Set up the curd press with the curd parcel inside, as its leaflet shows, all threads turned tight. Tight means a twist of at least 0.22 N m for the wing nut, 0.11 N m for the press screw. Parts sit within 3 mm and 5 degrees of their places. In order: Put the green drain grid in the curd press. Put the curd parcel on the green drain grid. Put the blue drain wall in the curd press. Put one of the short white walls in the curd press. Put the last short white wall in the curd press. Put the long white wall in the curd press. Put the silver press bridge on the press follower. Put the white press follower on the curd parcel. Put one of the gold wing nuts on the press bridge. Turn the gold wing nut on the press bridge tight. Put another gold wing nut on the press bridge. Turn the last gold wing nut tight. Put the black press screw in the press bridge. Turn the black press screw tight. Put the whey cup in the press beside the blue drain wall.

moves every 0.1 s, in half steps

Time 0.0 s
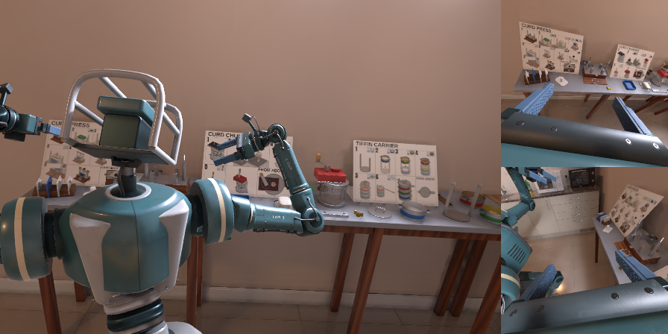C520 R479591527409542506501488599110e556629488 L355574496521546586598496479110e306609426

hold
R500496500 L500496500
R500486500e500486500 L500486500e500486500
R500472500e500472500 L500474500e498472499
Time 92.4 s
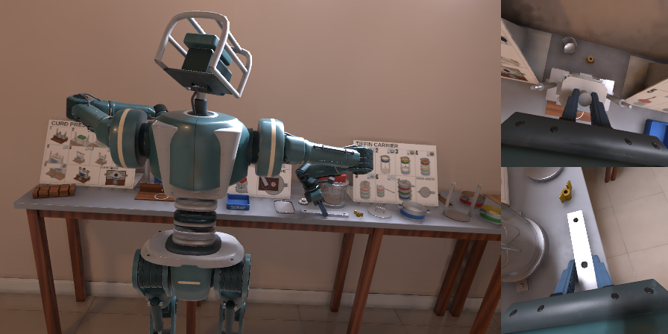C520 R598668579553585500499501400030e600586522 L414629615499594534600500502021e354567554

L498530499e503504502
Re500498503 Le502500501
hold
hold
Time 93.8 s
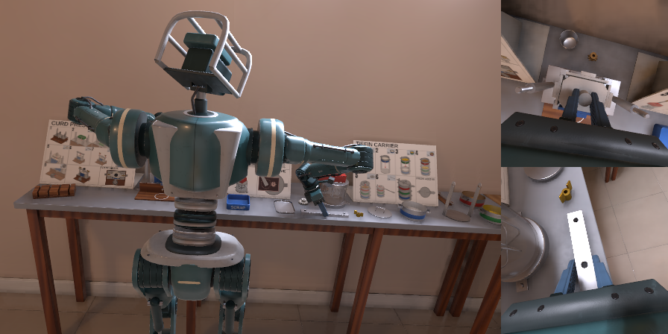C520 R598668579553585500499501400030e600585522 L414636615499594533600501503021e355569555

hold
hold
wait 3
L500506500
L500512500
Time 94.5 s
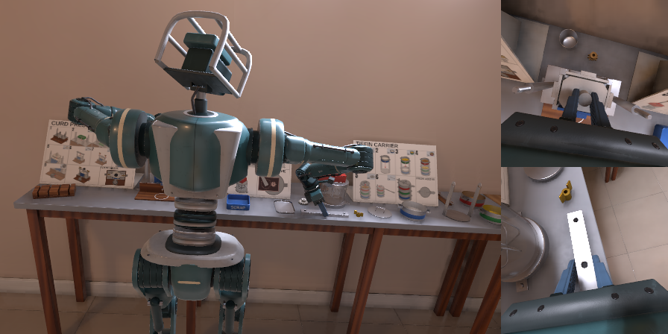C520 R598668579553585500499501400030e600585522 L414637615499594533600501503021e355570555

L500512500
L500510500
hold
hold
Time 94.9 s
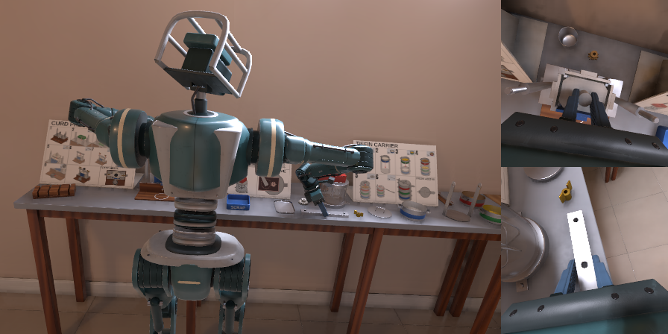C520 R598668579553585500499501400030e600585522 L414639615499594533600500503021e355571555

hold
hold
hold
L500502500500500500512
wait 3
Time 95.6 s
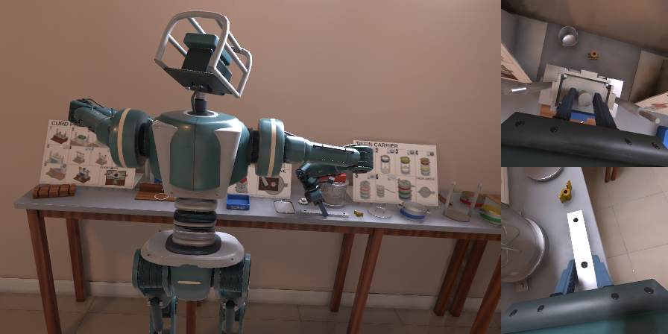C520 R598668579553585500499501400030e600585522 L414639615499594533600500503033e355571555

R500488500 L500488500
R500466500500498500500 L500470500
R500438503500490500500 L498448499500498500500
R502414504500480500500 L498426499498496499500
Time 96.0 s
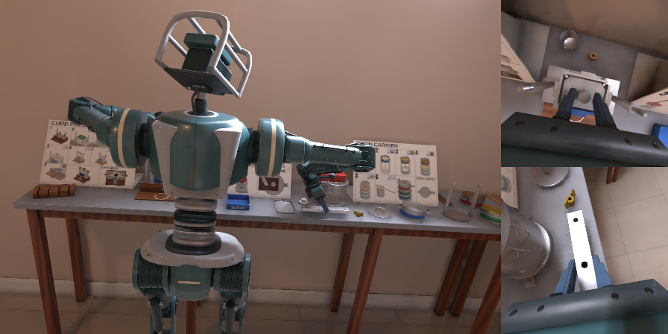C520 R598660580553585502502501400030e601582519 L414633615498594533600500504033e354569554

R500400503498472499500 L490434486493490500500
R499396504498466499500 L475466465488480499500e488476482
R497398508500462500500 L462502446485472497500e473492469
R493402507501462498500 L452532432483472496500
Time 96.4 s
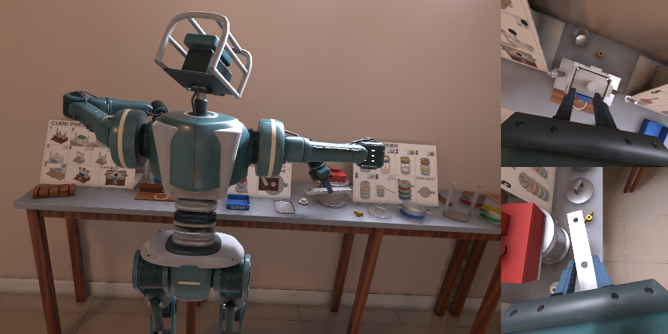C520 R597638581550585515527500404030e603576508 L410625607496597525599500517033e351565550

R483408507501464498500 L450548425483474496500
R471418509500464500500 L450554425485476497500
R462426512500462500500 L451554427485476497500
R455436512500462500500 L453552428486474495500
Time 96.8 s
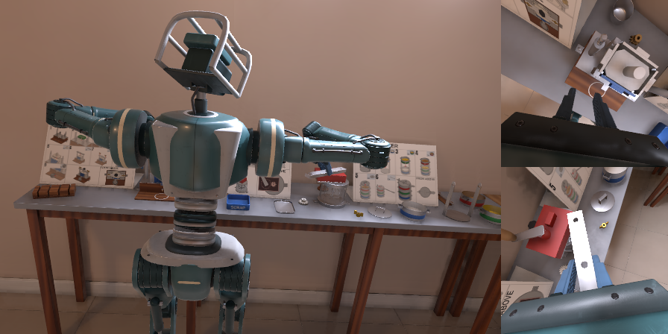C520 R591619583544585529554501416030e603573501 L399636591496599513593499536033e343570538

R442446513500464500500 L453550428486476495500
R431456515500464500500 L454550430487478494500
R421464518500464500500 L459544440489480495500
R408472519500462500500 L467534450491482496500
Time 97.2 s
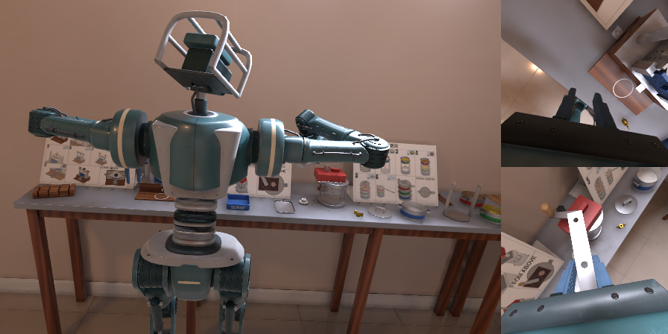C520 R576609586534585540575501434030e603573506 L389647575499600503585499552033e337575524

R400480520500462500500 L480522466492488497500
R397482521500462500500 L492510487
R395484521500462500500e487506584
R396486519500464500500e480502587 L500500500
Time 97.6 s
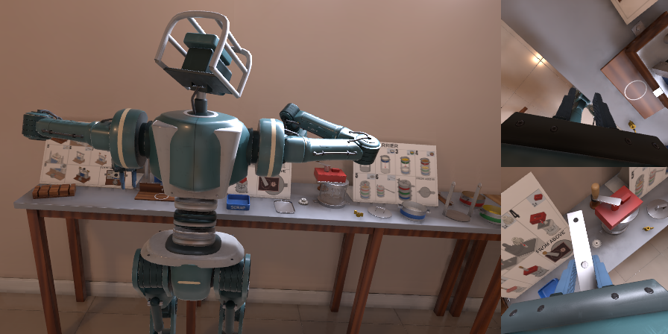C520 R553605590522585548591500459030e601575522 L387649571500600500582500557033e336576520

R392486517500462500500e474500589
R391484519502462501500e467502589
R393484520502462501500e460498587
R395484517500462500500
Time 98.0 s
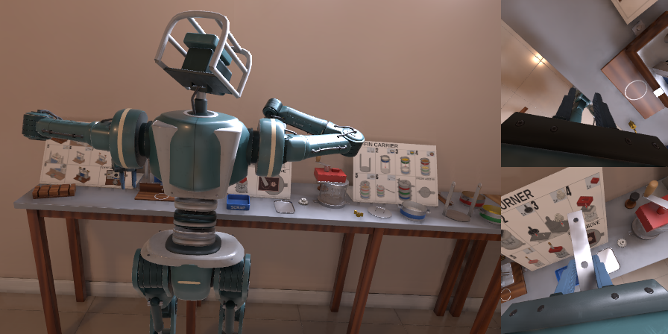C520 R529602594507585553599500487030e593575542 L387650571500600500582500557033e336576520

R395484517500464500500
R394484518500464503500
R395484517500462503500
R394484515500462500500
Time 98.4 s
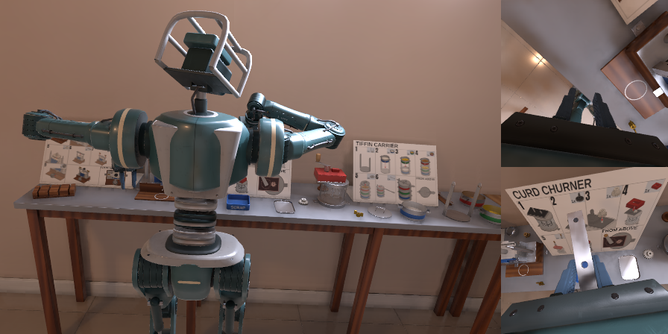C520 R505598598491585552599500516030e580575559 L387649571500600500582500557033e336576520

R394484515500462500500e434490559
R394484515502462501500e434490552
R395484514502464501500e433490546
R395484514500464503500
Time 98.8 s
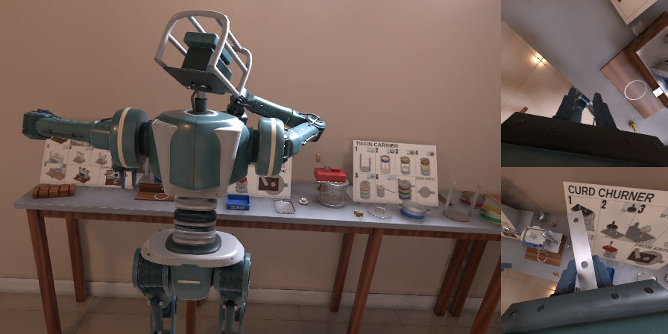C520 R481595601477585548590500543030e564573571 L387649571500600500582500557033e336576520

R394484515499462502500
R394482515500462500500
R396484515502464501500
R398484513500462503500
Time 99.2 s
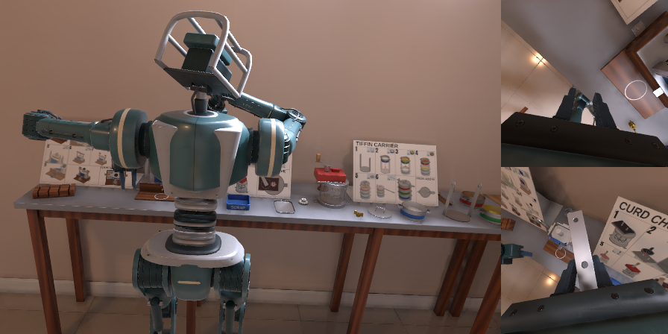C520 R457592604465585539574500568030e546571579 L387649571500600500582500557033e336576520

R398484513500462503500
R398486513502462501500
R406494512502464501500
R414502510500464503500
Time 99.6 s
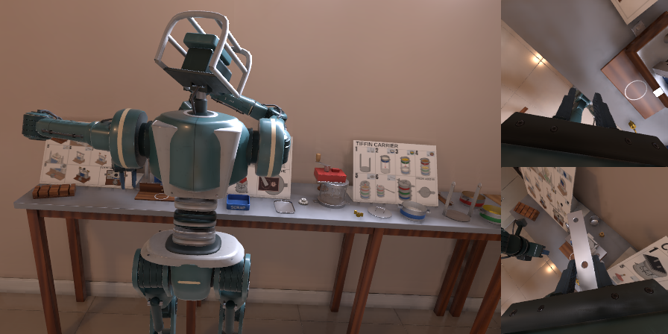C520 R434590607455585527551500586030e528570581 L387650571500600500582500557033e336576520

R424514510500464503500
R435526508500464503500
R448540505500462503500
R459554503500462503500
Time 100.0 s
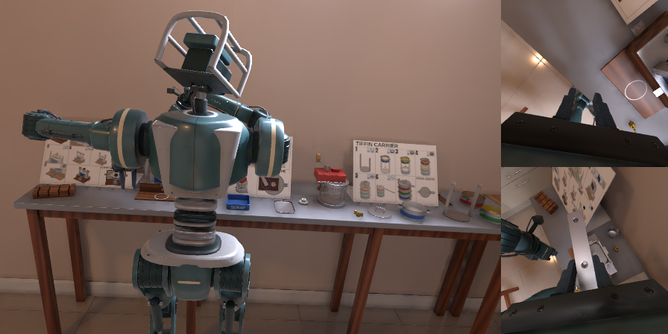C520 R419596608449585512524500597030e515574581 L387650571500600500583500557033e336576520

R473570500500464500500
R487582498500468500500
R497580498500476503500
R501566498
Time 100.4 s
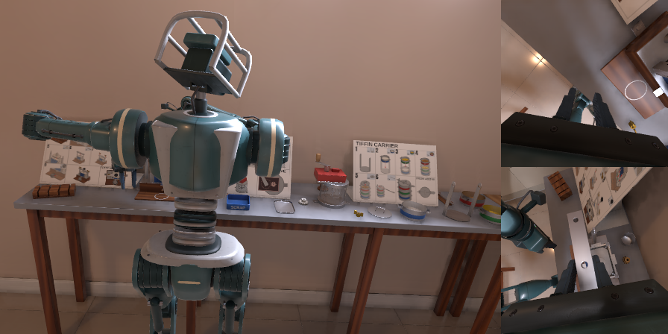C520 R415613608447585500500500600030e512584580 L387650571500600500582500557033e336576520

R501544498500498500500
R500516500
hold
hold
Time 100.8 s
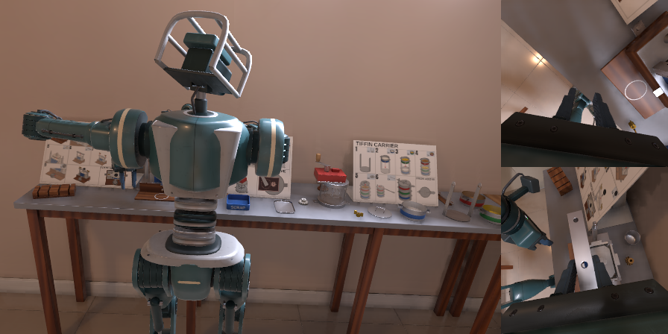C520 R415619608447585499499500600030e512587579 L387650571500600500582500557033e336576520

hold
hold
R499504519
R498508538
R498508540
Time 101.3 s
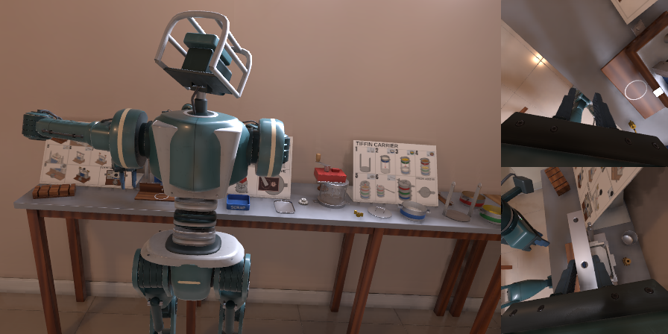C520 R415620612447585499499500600030e510587579 L387649571500600500582500557033e336576520

R500506534501502498500
R501506520
R500510507
R499512502
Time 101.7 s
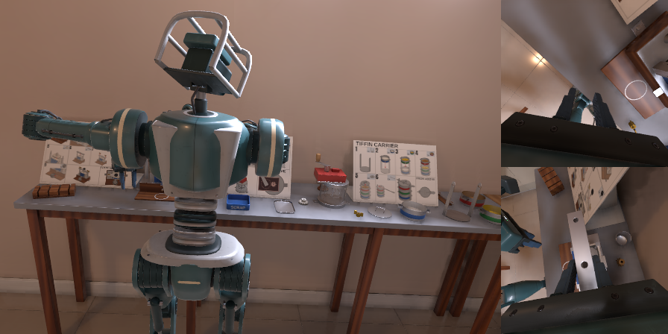C520 R415622617448585500499500600030e507586579 L387649571500600500582500557033e336576520

R500510500
hold
hold
hold
R500500500
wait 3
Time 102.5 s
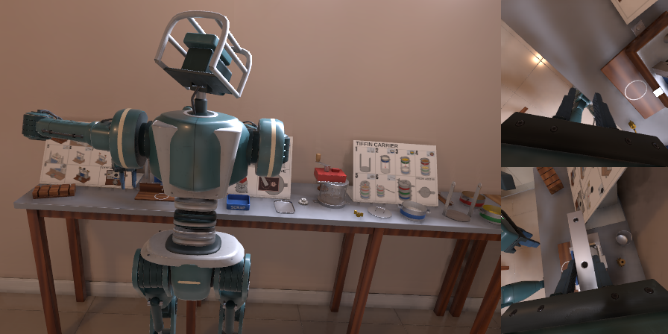C520 R415624617448585500499500600030e507587578 L387650571500600500582500557033e336576520

R501510498
R501522498
R500524500
R500518500
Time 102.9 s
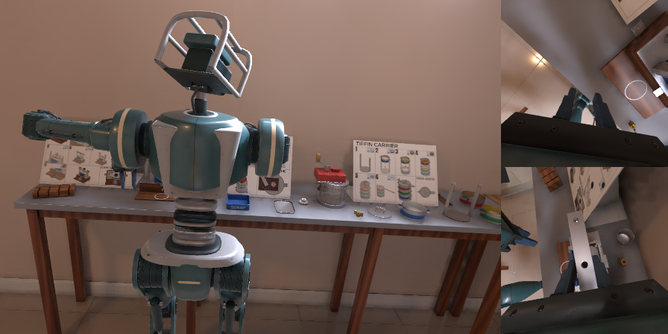C520 R415628617448585500499500600030e507589578 L387650571500600500582500557033e336576520

R500508500
R500502500
hold
hold
hold
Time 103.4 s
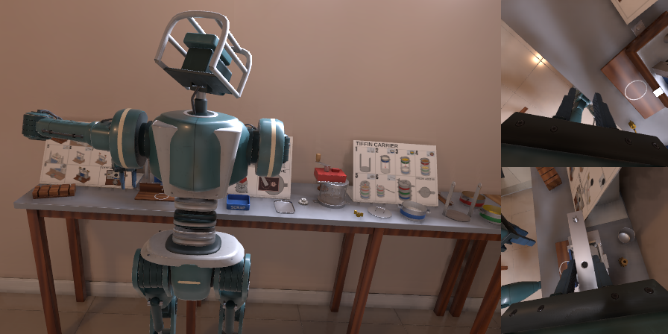C520 R415629617448585500499500600030e507590578 L387650571500600500582500557033e336576520

R500500500500500500510
hold
hold
hold
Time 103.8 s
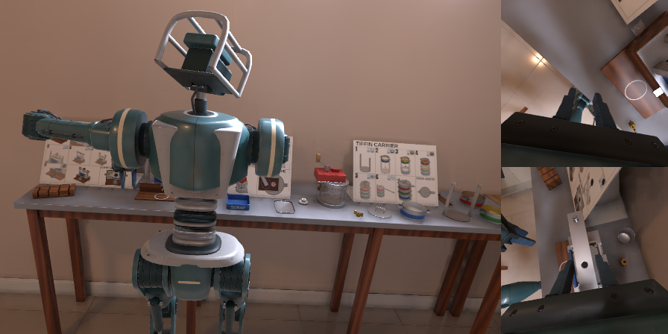C520 R415629617448585500499500600040e507590578 L387649571500600500582500557033e336576520

R500490500 L509500501500496500509
R500470500 L526500501500492500500
R507448497 L548502502500484500500e512496545
R518430495500504500500 L569504502500478500500e523496565
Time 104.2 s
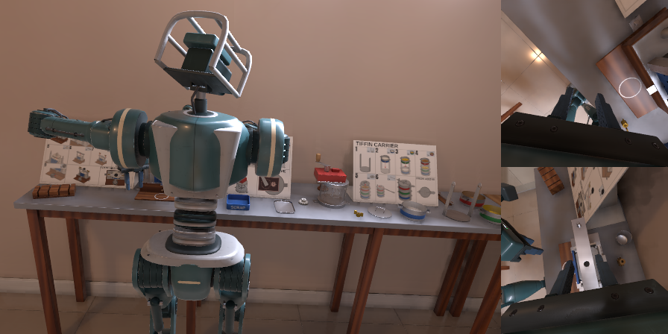C520 R416621616448585500500500600040e508587579 L394650571500600500577500564042e337576525

R542442488500508497503 L583502504500474500500e532498579
R575474477501510496500 L593502504501470498500e542498586
R595500469500510497500 L595502504501468498500
R600512466498508496500 L595502504500468500500
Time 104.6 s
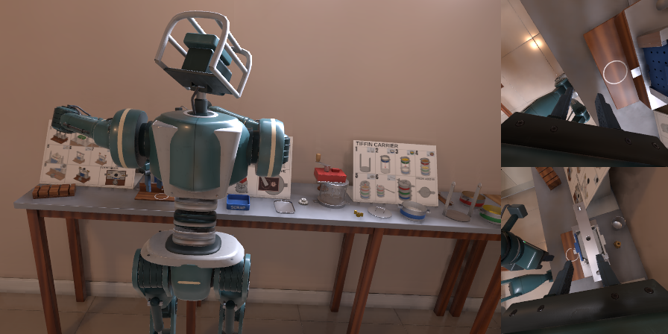C520 R433615611450586504508499600043e525585581 L415650573499600500560500580042e346575544

R600516466498508496500 L595504504498468499500
R600518466498510496500 L593504504500468497500
R602518467498510496500 L591508503501470498500e575508567
R599520467498508496500 L581518503501474498500
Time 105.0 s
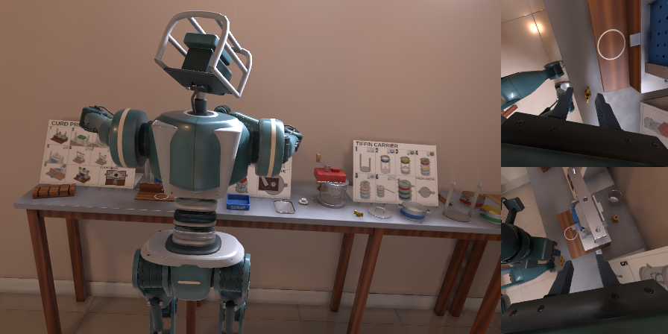C520 R455619604452588508515499599043e547588577 L435652574500600500540500591042e362578561

R600520466498508496500 L559530503500480500500
R600520466498508496500 L529538501500490500500
R599520464498508496500 L507532500
R599520464496508495500 L500514500
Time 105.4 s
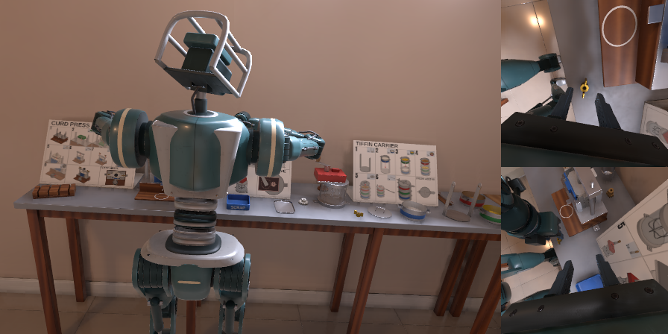C520 R477623596455589510521500598043e568590567 L441659575499600500534500594042e370583567

R600520466496510495500
R599518467498510496500
R599518467498508496500
R599520467498508496500
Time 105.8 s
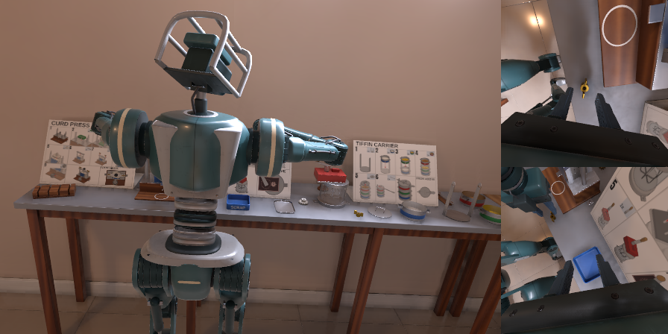C520 R499627589458590512529500596043e586589551 L441659575500600500534500594042e370583567

R600518470498508496500
R600518473498508496500
R601518476498510496500
R600518480498510496500
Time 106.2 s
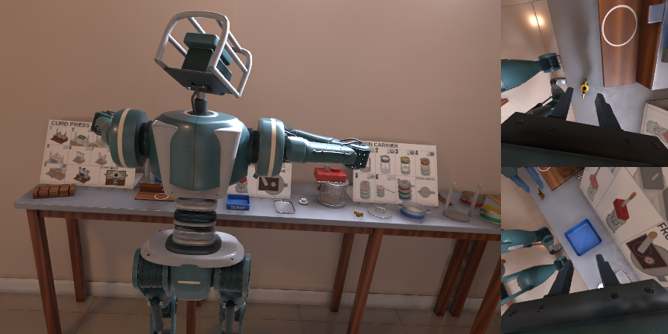C520 R522631583462591515536500593043e598584529 L441659574500600500534500594042e370583567

R600520483498508496500
R601518486500508497500
R603518489497510498500
R602518491497510498500
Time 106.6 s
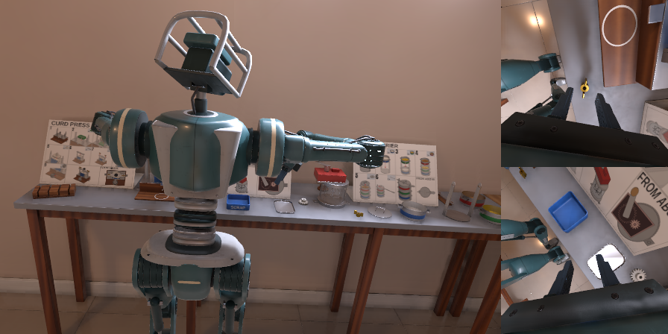C520 R545635581465592516542501591043e603576510 L441659574500600500534500594042e370583567

R602520494498508496500
R602518498498508496500
R603518499498510496500
R603520499500510497500
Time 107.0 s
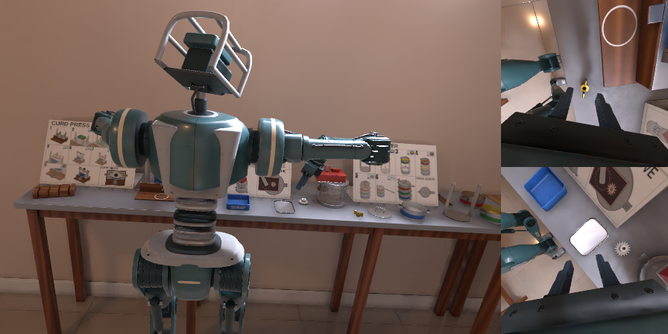C520 R569639580468593517548500588043e603570501 L441659575500600500534500594042e370583567

R604520498500510497500e499498484
R604518498498510496500
R602516498498508496500
R603520497498508496500
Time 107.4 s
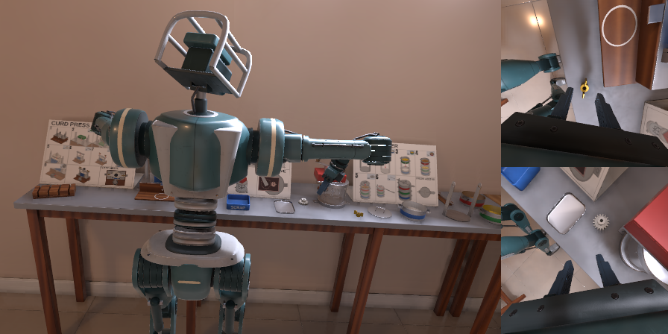C520 R592643579471594518554501584043e603569498 L441659575500600500534500594042e370583567

R604520498498510496500
R603520499498510496500
R603520499498510496500
R604518498498510496500
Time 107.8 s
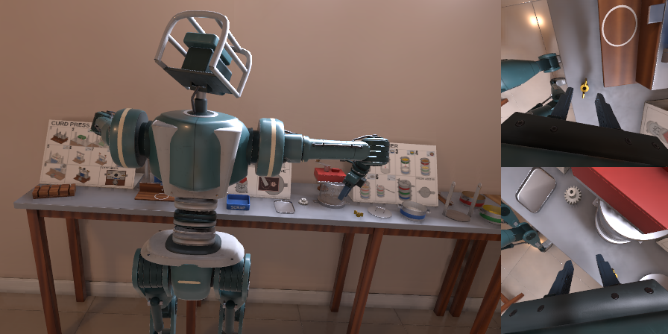C520 R616647579475595519560501580043e603571502 L441659575500600500534500594042e370583567

R600520500498508496500
R595528501500508497500
R572538502500508497500
R532546503
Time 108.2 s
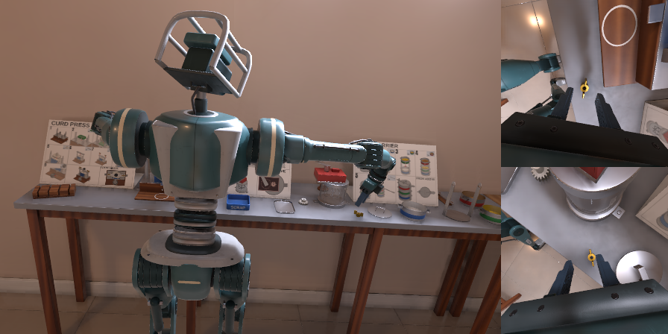C520 R633654579477595519565500576043e603578511 L441659575500600500534500594042e370583567

R508538503
R502518501
R502504501
hold
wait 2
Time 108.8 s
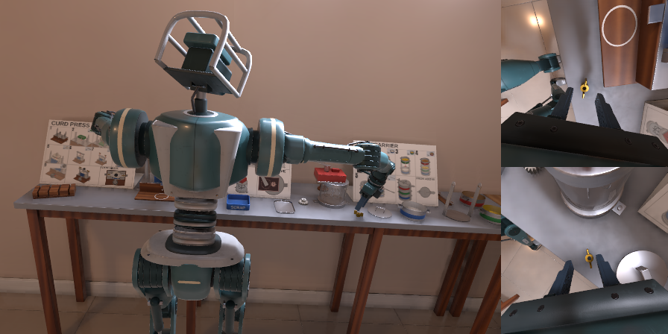C520 R634658580478596519565500576043e602580514 L441659575500600500534500594042e370583567

L500506500498496499500
L500512500498492499500
L497512500500490500500
L498514499500490500500
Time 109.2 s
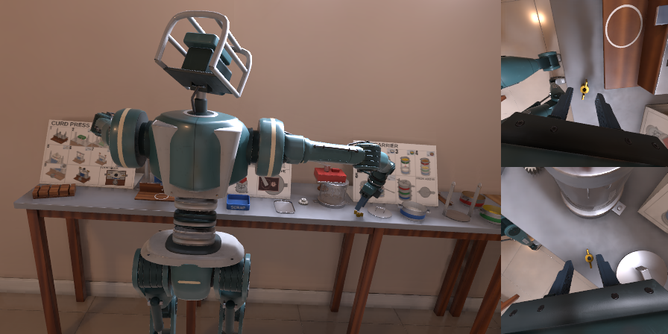C520 R634658580478596519565500576043e602580514 L441661575500600500529500596042e369584566

L500524500
L500532500
L500534500
L500528500500500500500
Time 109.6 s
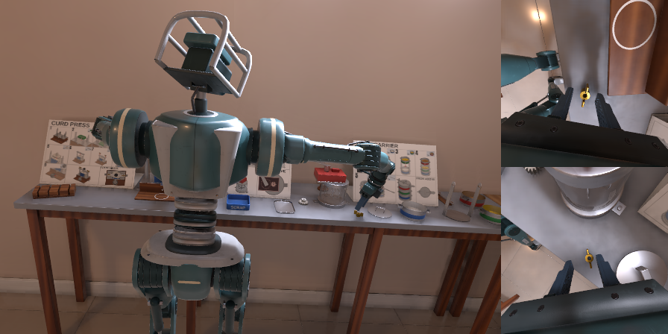C520 R634658580478596519565500576043e602580514 L440667575500600499527501596042e370588566

L500516500
hold
hold
L500500500500500500467
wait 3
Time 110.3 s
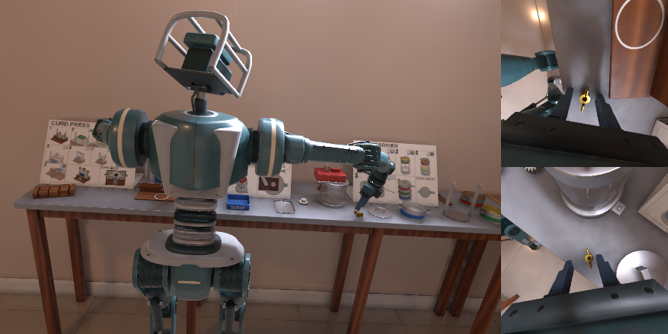C520 R634658580478596519565500576043e602580514 L440669574500600499527501596042e371589566

hold
hold
hold
hold
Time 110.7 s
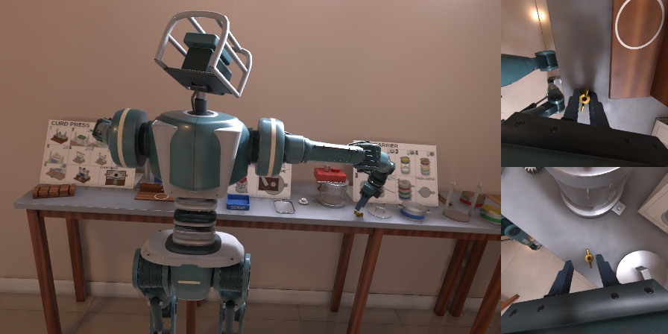C520 R634658580478596519565500576043e602580514 L440669574500600499527501596017e371589566

hold
hold
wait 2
L500478500
L497454500500502500500e492468501
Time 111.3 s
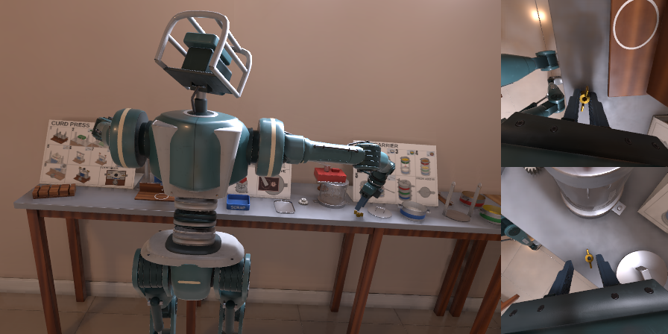C520 R634658580478596519565500576043e602580514 L440666575500600499527500596017e370588566

L487430501500510500500
L473416503500518500500
L449418506499520502500
L431424510499522502500
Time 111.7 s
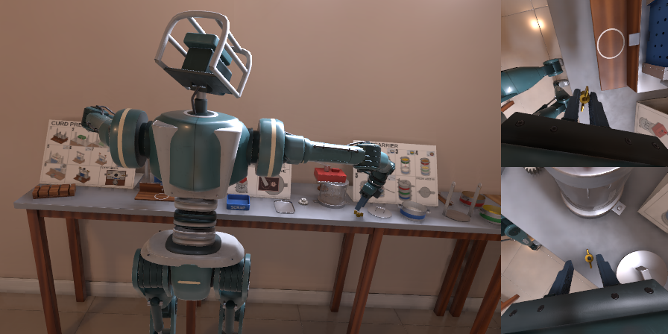C520 R634658580478596519565500576043e602580514 L432648575500600499540501592017e363578562

L424428517500526500500
L423432529500526500500
L426436546500526503500
L432442558500524503500
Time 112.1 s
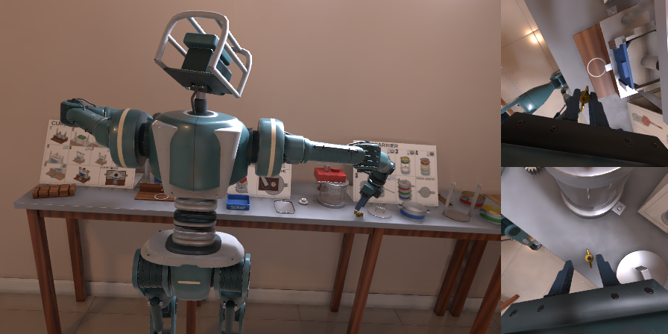C520 R634658579478596519565500576043e602580514 L415633583500600500557500582017e350571550

L437446568500524500500
L440450575500526500500e494478488
L442452579502526501500
L445454581500524503500
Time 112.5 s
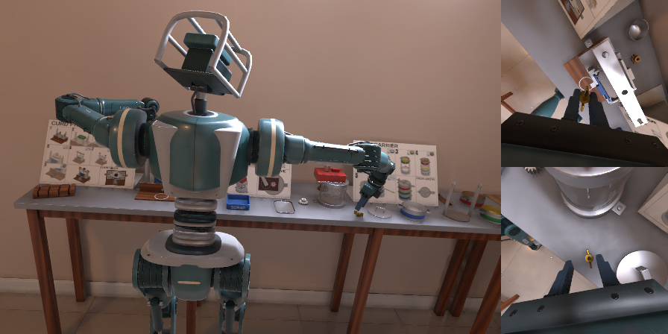C520 R634658580478596519565500576043e602580514 L402622599500600499572500570017e348566547

L450458582500524503500
L454468575502522501500
L469500551502514501500
L484530526502508501500
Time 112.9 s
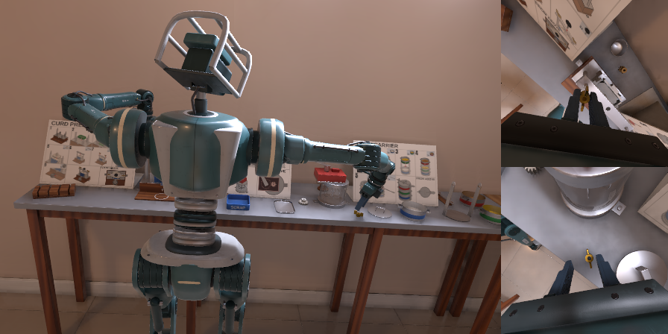C520 R634658580478596519565500576043e602580514 L393619613500600499580500560017e352565551

L494528508
hold
hold
hold
hold
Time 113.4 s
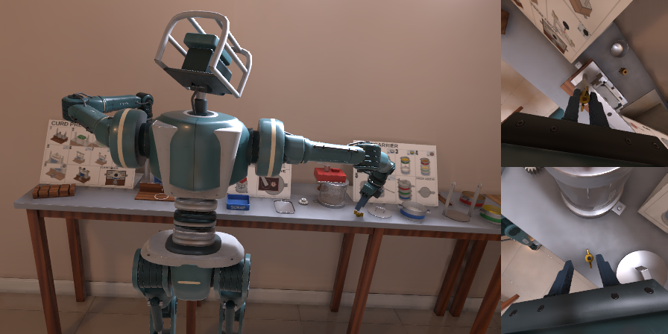C520 R634658580478596519565500576043e602580514 L393621613500600500581500559017e352567551

L502504501
L504510501498500499500
L504514501
L502514501
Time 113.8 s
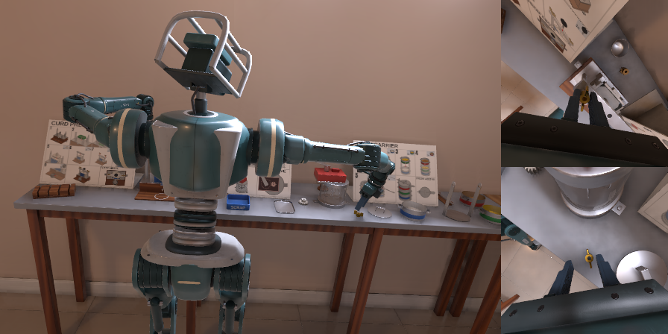C520 R634658580478596519565500576043e602580514 L393623613500600499581500559017e352567551

L500514500
L498514499
hold
hold
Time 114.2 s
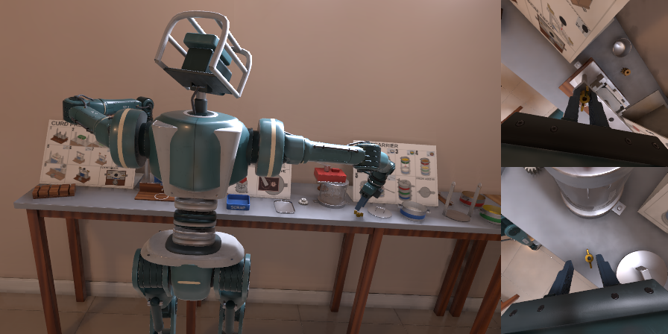C520 R634658580478596519565500576043e602580514 L393626613500600499581500559017e352568551

hold
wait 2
L500500500500500500523
hold
hold
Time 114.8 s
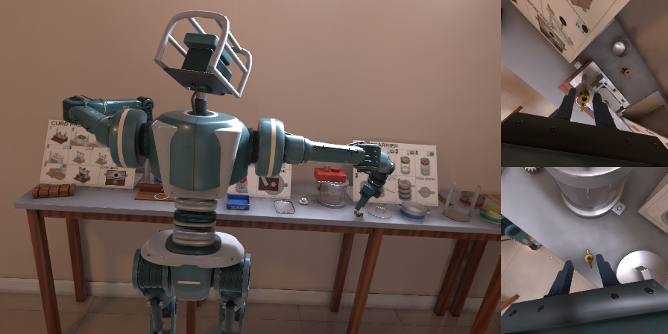C520 R634658580478596519565500576043e602580514 L393626613500600499581500559036e352568551

hold
hold
hold
R503506502 L500494500
R511516508 L500486500502502501500
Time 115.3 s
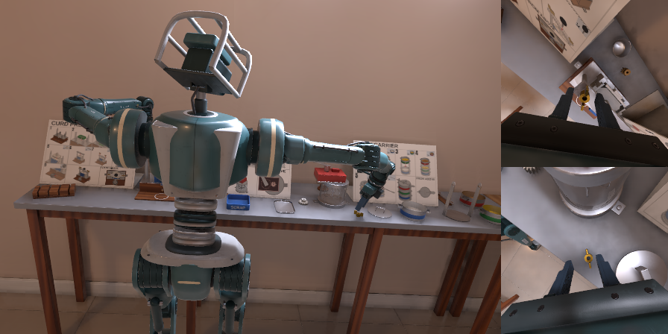C520 R634659580478596519565500576043e602580514 L393625613500600499581500559040e352568551

R511526508 L501482488
R504534505 L500488468
R498534503 L494494459
R496532502 L485498465
